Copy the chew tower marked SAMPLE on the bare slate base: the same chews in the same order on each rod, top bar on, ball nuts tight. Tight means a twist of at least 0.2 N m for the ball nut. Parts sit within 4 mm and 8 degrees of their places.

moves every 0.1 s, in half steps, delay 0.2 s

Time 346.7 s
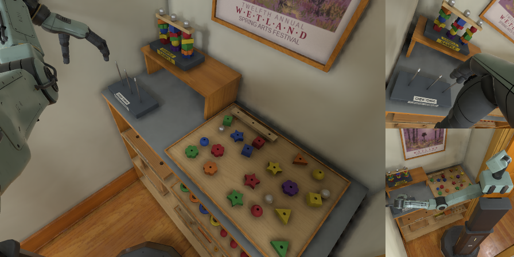C550 R401606425500600500595500532115t519487648i527625649m505626650r484626645e411571337

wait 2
Ri501500500m501500500r500488501
Ri502500500m502500500r500451492
Ri503500500m502500500r502430465
Rm502500500r503441438
Rr504473445
hold
Rr500500491
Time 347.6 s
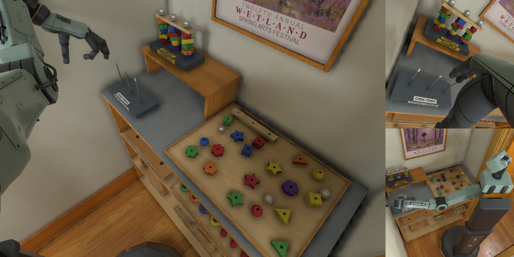C550 R401606425500600500595500532115t519487647i530625649m508626650r487549597e411571337

Ri500499500
R507500495504496500500t500504501i500494501m500496500
R516502484508490501500t500507501i500491501m500493500
R530506471510488501500t500510501i500489500m500490500
R540508464510486501500t500510500i500490500m500490500
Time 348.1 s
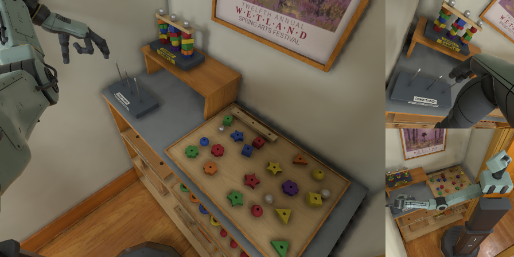C550 R402606424500600502594500534114t520489648i530621650m508623650r487548580e413577334

R543510461508486499500t500510500i500490500m500489500
R547510457506486499500t500510500i500490500m500489500
R558512450504484496500t500511500i500489500m500489500
R569514442502484496500t500511500i500489500m500489500
R574514436500486496500t500511500i500489500m500489500
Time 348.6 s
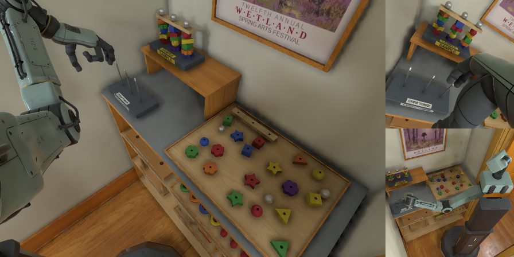C550 R413608414498599510588497547081t520505649i530603650m508606650r487548580e423598321

R578516433499486494500t500510500i500495500m500490500
R580516433497486494500t500503500i500496500m500495500
R580516433495486495500t500502500m500496500
R580516433494488497500t500498500i501500500m500499500
R580516433494488497500t500506499i500497499m500496499r500500499
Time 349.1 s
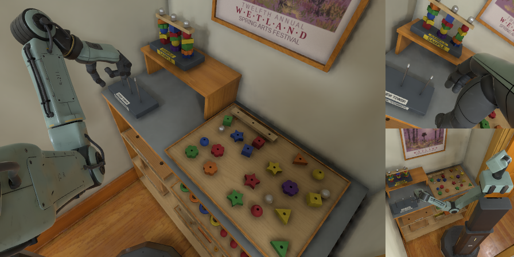C550 R434612396501599511580493559055t520518649i530592650m508592650r487548580e436614304

R580516433492488497500t500501500i501500500m500499500r499500500
R578516435492488499500t500502500i500499500r500500501
R578516435492488501500i500501500m500501500r500500501
R580516433492486499500t500501500
R580514433492486499500
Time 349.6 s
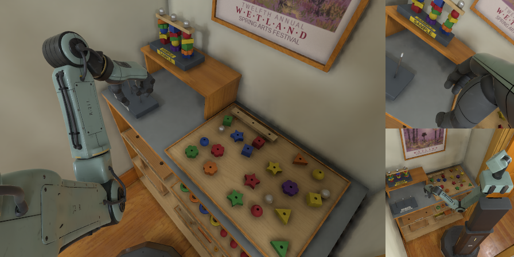C550 R454616379501600506573495568051t520520649i531590650m508590650r486548580e447621291

R580514433492486501500
R580514433496486500500
R578516435498484500500
R574514438498484500500
R567512441500486498500
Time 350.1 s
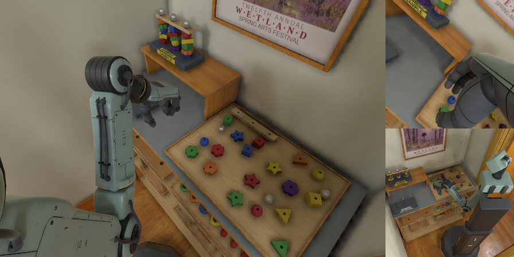C550 R477620360500600501562500578050t520521649i531591650m508590649r487548580e456626275

R552510454500490498500
R536508468500494498500
R520504484
R506502497498500500500
R500500502498500500500
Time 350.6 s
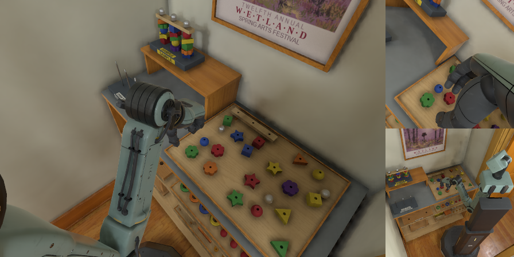C550 R493624345500600501552499585050t520521649i531591650m508590649r487548580e457628262

hold
hold
R500490498e500490500
R500472500e500472500
R500458500e500460500
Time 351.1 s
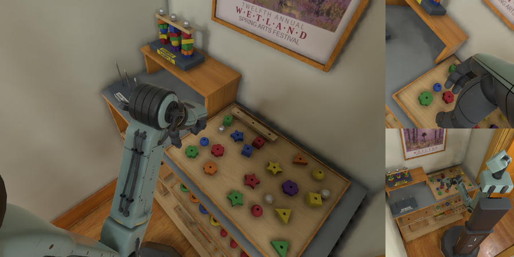C550 R493623345500600500552500585050t520521649i531591650m508590649r487548580e457627262

R500456500e500458500
R500460500e500458500
R500470500e498466496
R500486500e498482496
hold
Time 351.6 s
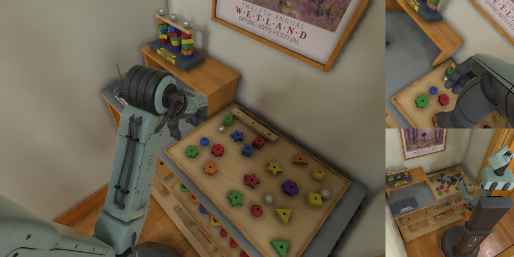C550 R493613345500600500552500585050t520521649i531591650m508590649r487548580e457618263

hold
hold
hold
B499500502
B498500508
B496500516
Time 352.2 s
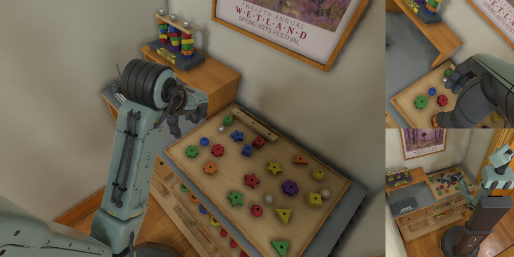C550 R493612345500600500552500585050t520521649i531591650m508590649r487548580e457616262

B493500524
B491500532
R496500500 B489500540
B488499546
R498500500 B486499552
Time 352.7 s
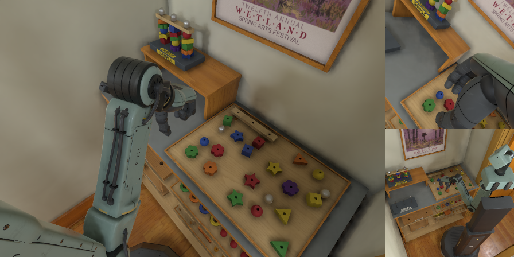C550 R484612348500600500546500589050t520521649i531591650m508590649r487548580e453616263

B484499556
B483499559
B483499563
B482499565
B482499565
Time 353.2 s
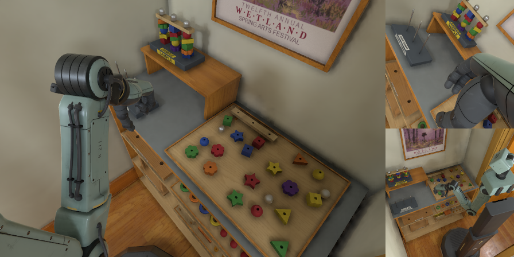C550 R452612353500600500525500597050t520521649i531591650m508590649r487548580e440616262

B482499565
B483499564
B483499562
B484499558
B485499553
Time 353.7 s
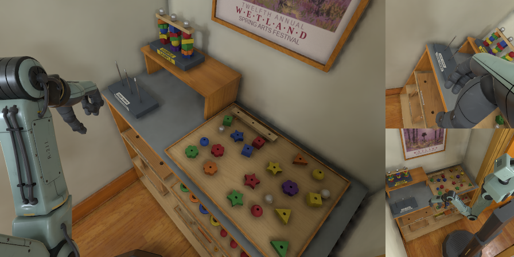C550 R420612350500600500502500600050t520521649i531591650m508590649r487548580e430616260

B487499547
B489499541
B491499534
B492499527
B494500519
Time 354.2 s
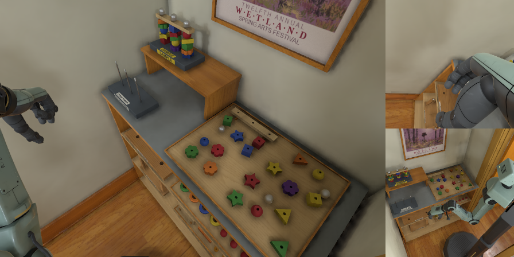C550 R393612342500600500482500598050t520521649i531591650m508590649r487548580e421616256

R502500500 B497500510
B502500504
R504500502 B511500503
B523500505
B535500507
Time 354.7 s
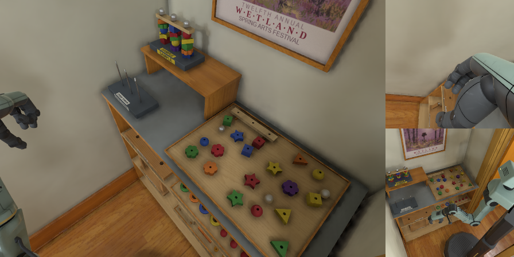C550 R385612339500600500476500597050t520521649i531591650m508590649r487548580e419616256

B545500509
B550500511
B550500511
B546500510
B539500509
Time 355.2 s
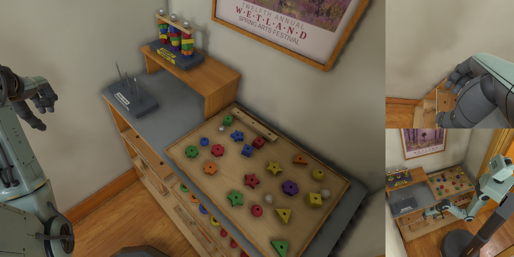C550 R392612359500600500474500596050t520521649i531591650m508590649r487548580e429616277

B528500507
B515500503
hold
hold
hold
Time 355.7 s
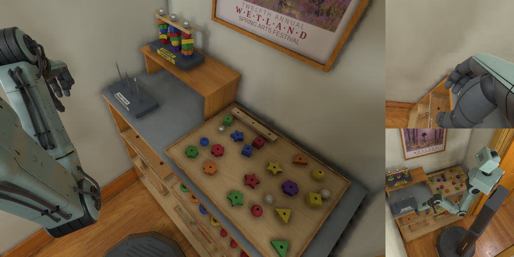C550 R396612373500600499471500596050t520521649i531591650m508590649r487548580e433616289

hold
hold
hold
hold
hold
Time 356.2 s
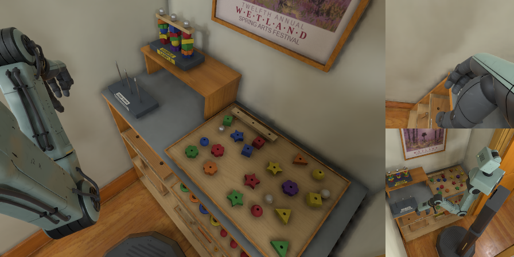C550 R396612372500600500471500596050t520521649i531591650m508590649r487548580e433616289

R522504499500506500500i500501500m500501500
R550510502500514500500t500504500i500499500m500499500r500500499
R576514503498520500500t500501500i500499500m500500501
R593516501498524500500t500503500m500499500
R603518500498528500500t500499500
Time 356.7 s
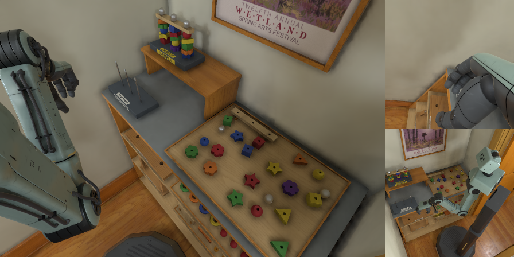C550 R403613372500600500478500598049t520523649i531590650m508590649r487548580e435616285

R605520500498530500500r500500501
R606520502498530498500
R608522503498528498500
R608522503498528498500
R608520503500530498500
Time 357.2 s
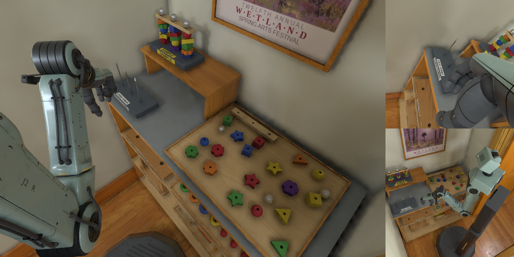C550 R432618372498600498505503600048t520522649i531590650m508590649r487548580e436616277

R609520501498530498500
R609520501498530498500
R608520503498530498500
R608520503498530498500
R608520503498530496500
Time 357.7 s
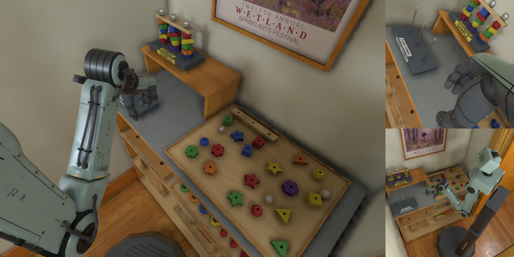C550 R462624373496600497532504595048t520522649i531590650m508590649r487548580e435616280

R608520503498530496500
R608520503498530498500
R608520505498528498500
R608520505498528498500
R608520507498530498500
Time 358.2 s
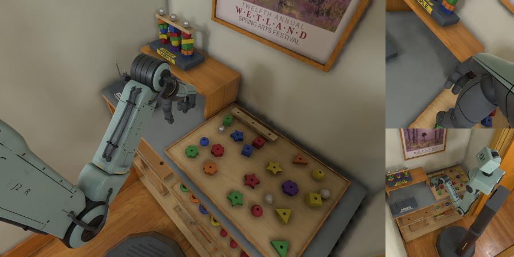C550 R489629373495600496555506583048t520522649i531590650m508590649r487548580e439616286

R608520507498530498500
R608520507498530498500
R608518509498530500500
R608518509498530500500
R604518510500528498500
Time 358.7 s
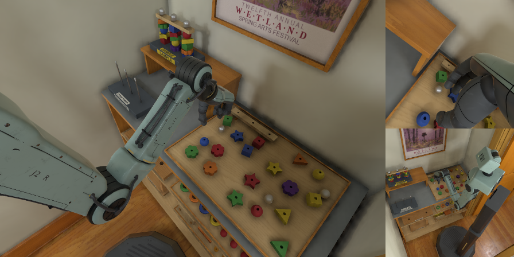C550 R521636374493600495577508563048t520522649i531590650m508590649r487548580e453613300

R592518509500524498500
R564524505500518498500
R536528504500510496500
R514518502
R502504502500502498500
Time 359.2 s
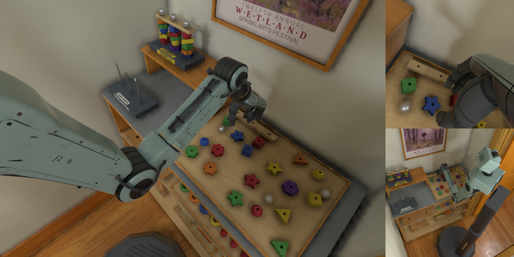C550 R543641376491599496589510545048t520522649i531590650m508590649r487548580e463609306

hold
hold
hold
hold
R496522504500498500500
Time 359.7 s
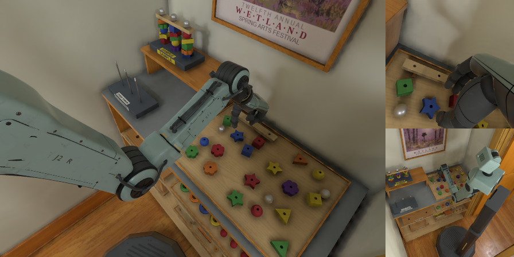C550 R545643376492600497590509543048t520522649i531590650m508590649r487548580e463609307

R493546505500496500500
R496566504
R498574502
R498566500
R500548500500500498500
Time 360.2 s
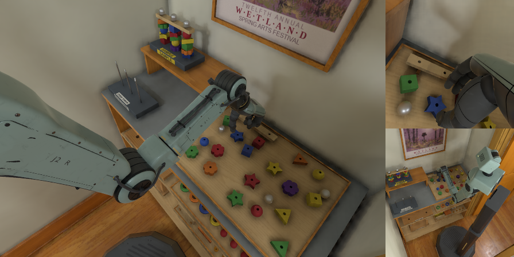C550 R544655377492600496589509545048t520522649i531590650m508590649r487548580e461610305

R500524500
hold
hold
R500502500
Rt500502500i500499500m500499500
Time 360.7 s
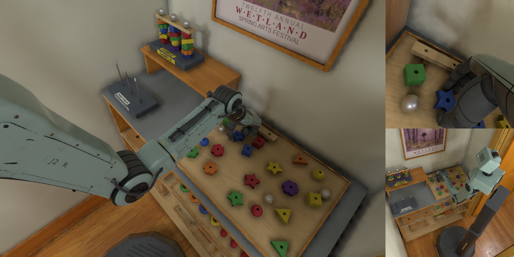C550 R544663377492600496589509545048t520522649i531590650m508590649r487548580e460611304

Rt500505500i500496500m500496500
hold
Rt500504500i500496500m500496500
Rt500504500i500496500m500496500
Rm500496500
Rt500504500i500496500m500496500
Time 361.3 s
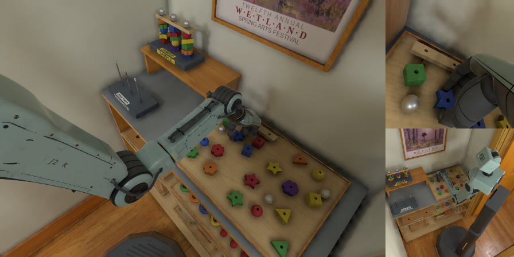C550 R544663377493600496589508545040t520527649i531586650m508586649r487548580e460611304

Rt500504500i500496500m500496500
R500500500t499500500m500496500
Ri500501500m500495500
Rm500495500
Rt500507499i500498500m500499500r500500499
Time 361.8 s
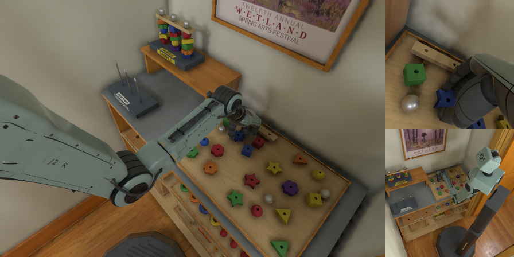C550 R544663377492600496589508545032t520529649i531581650m508580650r487548580e460611304

Rt501516497i499493499m500497498r500500497
Rt502524494i499489498m500493497r500500496
R500496500t502523494i498488497m500490496r500500496
R498478500t501515496i498491498m500491497r500500496
R490458499500498500500r500500497
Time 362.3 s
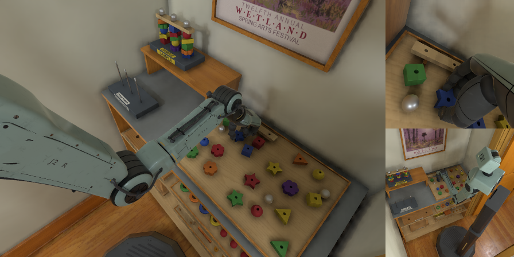C550 R544663377492600496589508545027t520534648i531581650m508579650r487548577e460611304

R464448498500490500500r500500497
R434450496500480500500t501515496i498490498r500501497
R412456494500474502500t502518495i498489497m500490496r500501497
R402464493498470502500t502520494i498488497r500501497
R400468496498470502500t502521494m500489496r500501497
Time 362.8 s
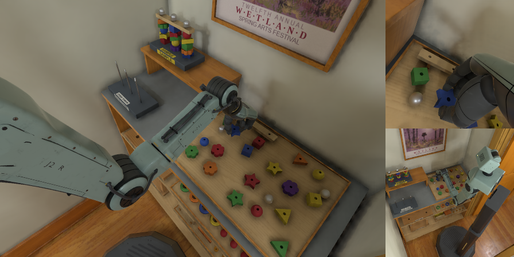C550 R537653377493600496585508552027t520533648i531580650m507578650r487549572e456612301

R399468502500468502500
R402468513500468502500r500501498
R403466523500468502500
R405466535500466504500
R410466546498466504500
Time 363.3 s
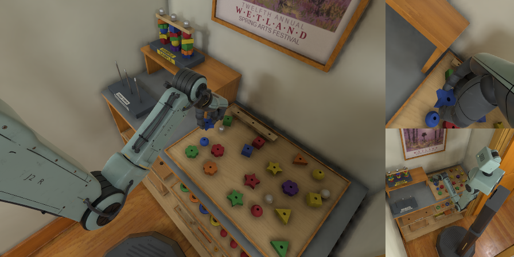C550 R507642378496600494565507576026t520534648i531580650m507578650r487551568e444615292

R419466559500468502500
R422466567500468502500
R425466570500468502500
R427466572500470502500
R427468572500470502500
